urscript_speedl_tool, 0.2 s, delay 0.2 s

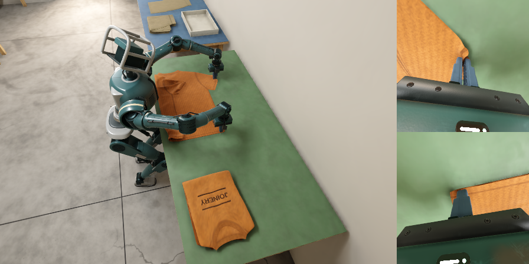R 186 1129 873, 1 100 0, -97 1 -26, 0. L 169 1128 1399, 0 100 0, 97 0 24, 5. Base. Camera 1943, 3 80 60, 100 -3 0

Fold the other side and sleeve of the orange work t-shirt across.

speedl(in_tool([-0.001, -0.014, -0.020, -0.06, -0.03, 0.00]), a=5) # right
rq_move(202) # right
speedl(in_tool([0.000, 0.000, 0.000, 0.00, 0.00, 0.00]), a=5) # left
rq_move(239) # left
set_base([0.000, 0.000, 0.00])
